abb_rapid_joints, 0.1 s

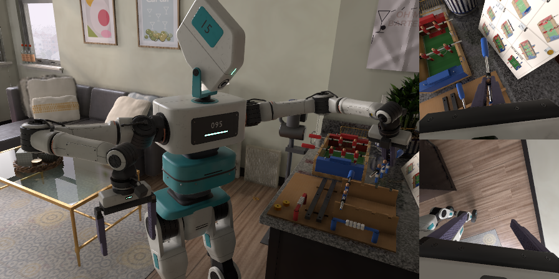R joints 51 99 -47 133 -83 89 -144, 287 -389 78, 0 0 -100, 0 -100 0, 128. L joints 108 62 -101 75 -114 107 107, 478 594 171, -9 52 -85, 98 19 1, 12. Torso joints 384. Base. Camera 1029 -631 655, -78 53 -34, 56 83 2
T_ROB_R: MoveAbsJ [50.7,98.9,-47.5,132.8,-83.4,88.8,-144.1], vmax, fine, tool0;
T_ROB_R: g_MoveTo 128.0;
T_ROB_L: MoveAbsJ [107.8,61.9,-101.3,74.8,-113.7,107.3,107.1], vmax, fine, tool0;
T_ROB_L: g_MoveTo 12.1;
Set_torso [384.4];
Set_base [0.0,0.0,0.0];

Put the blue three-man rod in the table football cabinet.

T_ROB_R: MoveAbsJ [50.7,98.9,-47.5,132.8,-83.5,88.8,-144.0], vmax, fine, tool0;
T_ROB_L: MoveAbsJ [110.8,72.6,-101.1,84.5,-116.8,105.3,97.3], vmax, fine, tool0;
T_ROB_L: g_MoveTo 0.0;
Set_base [0.0,-0.1,0.0];
